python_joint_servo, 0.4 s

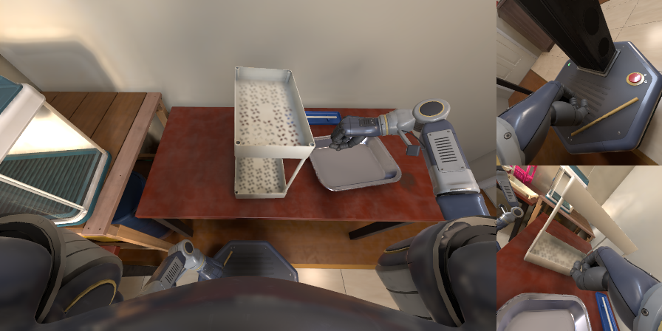R joints 70 59 -69 75 110 -88 -77, 467 -282 791, 7 34 -94, 20 92 34, 0, tips 34 65 102, 21 42 63, 6 40 64, -10 37 59, -22 37 54. L joints -22 -25 12 67 45 -65 -138, 89 147 369, 0 0 -100, 51 86 0, 0, tips 35 -57 110, 20 -35 76, 6 -40 65, -10 -38 59, -22 -37 55. Torso joints 427. Base. Head 0 59. Camera 99 -1 1273, 51 0 -86, 1 -100 0
right.servo_j([1.222, 1.029, -1.203, 1.311, 1.925, -1.541, -1.350])
right.gripper.move(0.000)
right.move_thumb(0.034, 0.065, 0.102)
right.move_index(0.021, 0.042, 0.063)
right.move_middle(0.006, 0.040, 0.064)
right.move_ring(-0.010, 0.037, 0.059)
right.move_little(-0.022, 0.037, 0.054)
left.servo_j([-0.386, -0.442, 0.211, 1.166, 0.780, -1.135, -2.412])
left.gripper.move(0.000)
left.move_thumb(0.035, -0.057, 0.110)
left.move_index(0.020, -0.035, 0.076)
left.move_middle(0.006, -0.040, 0.065)
left.move_ring(-0.010, -0.038, 0.059)
left.move_little(-0.022, -0.037, 0.055)
torso.move(0.427)
base.move(0.000, 0.000, 0.000)
head.move(0.007, 1.030)

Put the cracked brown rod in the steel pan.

right.move_thumb(0.034, 0.066, 0.101)
right.move_little(-0.022, 0.038, 0.055)
left.gripper.move(0.067)
left.move_thumb(0.017, 0.009, 0.124)
left.move_index(0.016, -0.103, 0.125)
left.move_middle(0.006, -0.044, 0.074)
left.move_ring(-0.010, -0.039, 0.064)
left.move_little(-0.021, -0.038, 0.057)
head.move(0.009, 1.029)
